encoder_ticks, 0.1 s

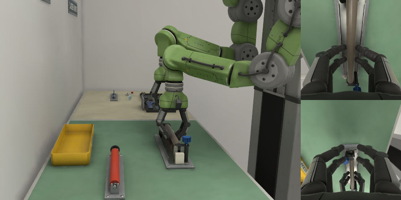R joints -1 -43 30 120 128 137 -46, 266 -193 120, 0 0 -100, -100 8 0, 30, tips 19 -23 147, 18 23 147, -18 22 147, -18 -22 147. L joints -48 -26 35 89 138 122 1, 278 -22 55, 0 0 -100, 100 -8 0, 21, tips 18 18 146, 18 -19 147, -18 -18 147, -18 19 147. Torso joints 824. Base. Camera 543 993 377, -18 -96 -19, -98 18 2
2033,1560,2389,3418,3507,3607,1528,30,19,-23,147,18,23,147,-18,22,147,-18,-22,147,1502,1754,2446,3064,3617,3436,2061,21,18,18,146,18,-19,147,-18,-18,147,-18,19,147,824,0,0,2048

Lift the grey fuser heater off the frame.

2033,1560,2389,3418,3507,3607,1528,30,19,-23,147,18,23,147,-18,22,147,-18,-23,147,1502,1752,2446,3066,3617,3436,2063,18,18,18,147,18,-18,147,-18,-17,147,-18,18,147,824,0,0,2048
